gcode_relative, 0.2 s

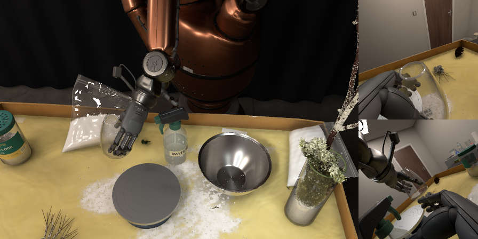R 480 256 147, 26 96 -6, 97 -26 3, 81, tips 13 -9 104, 18 88 105, 3 87 105, -11 88 102. L 652 290 174, 43 -38 -82, -65 -76 1, 71, tips 12 4 105, 18 -79 105, 4 -81 105, -11 -77 102. Camera 876 816 834, -44 -52 -73, -76 65 0

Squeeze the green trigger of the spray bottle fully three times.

T2 G91 G1 X0.1 Y-0.4 Z0.0 A0.0 B0.0 C0.0 S56.4
